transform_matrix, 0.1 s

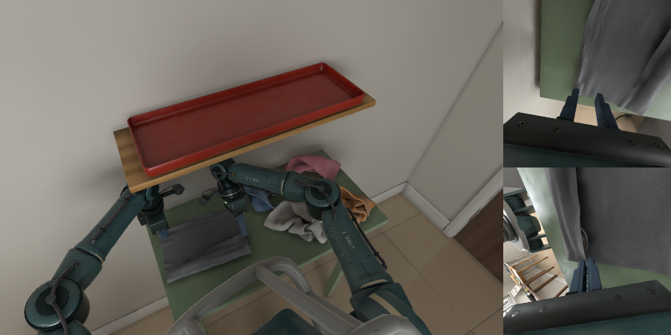R 476 -125 31, -60 0 -80, 80 -1 -60, 4. L 581 96 47, 0 0 -100, -100 0 0, 30. Base. Camera 53 44 836, 60 -29 -75, -44 -90 -1
right matrix: 0.010 0.797 -0.604 0.476 1.000 -0.014 -0.002 -0.125 -0.010 -0.604 -0.797 0.031; gripper: 0.004
left matrix: -0.002 -1.000 -0.004 0.581 -1.000 0.002 0.003 0.096 -0.003 0.004 -1.000 0.047; gripper: 0.030
base: 0.000 0.000 0.000

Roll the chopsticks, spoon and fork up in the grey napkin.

right matrix: 0.009 0.797 -0.604 0.477 1.000 -0.014 -0.003 -0.125 -0.010 -0.604 -0.797 0.029; gripper: 0.015
